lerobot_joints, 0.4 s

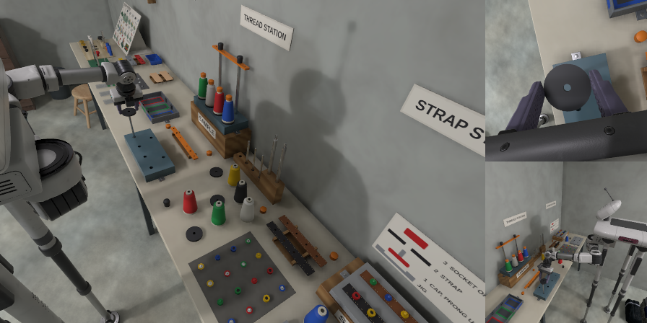R joints -108 108 94 103 99 80 -87, 520 508 194, 0 43 -90, 100 -1 0, 56. Torso joints 663. Base. Camera 345 -571 830, 45 60 -67, 84 -54 8
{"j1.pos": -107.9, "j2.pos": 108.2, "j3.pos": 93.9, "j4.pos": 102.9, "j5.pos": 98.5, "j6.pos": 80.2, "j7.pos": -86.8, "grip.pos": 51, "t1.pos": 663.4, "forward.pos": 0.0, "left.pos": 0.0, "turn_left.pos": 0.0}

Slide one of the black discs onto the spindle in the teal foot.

{"j1.pos": -107.2, "j2.pos": 105.9, "j3.pos": 96.6, "j4.pos": 101.6, "j5.pos": 101.3, "j6.pos": 78.1, "j7.pos": -86.7, "grip.pos": 38, "t1.pos": 663.3, "forward.pos": -0.1, "left.pos": 0.0, "turn_left.pos": 0.0}
